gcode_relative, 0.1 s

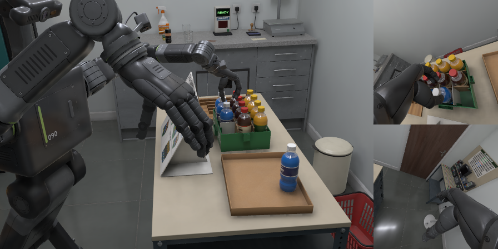R 551 -248 460, 0 0 -100, 100 0 0, 96, tips 15 -12 123, 21 106 124, 4 106 125, -13 107 122, -28 104 102. L 404 583 209, 2 2 -100, -62 -78 -2, 40, tips 15 -19 125, 24 -74 126, 7 -74 125, -10 -40 63, -21 -39 57. Base. Camera 782 -719 731, -36 83 -43, 92 38 -4

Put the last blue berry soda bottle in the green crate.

T1 G91 G1 X0.9 Y-0.2 Z-0.4
T2 G91 G1 X17.3 Y-15.4 Z0.4 A0.0 B-0.2 C-1.0 S40.2
T2 M100 (ring) 0.1 -0.1 1.1
T2 M100 (little) -0.5 0.0 1.2
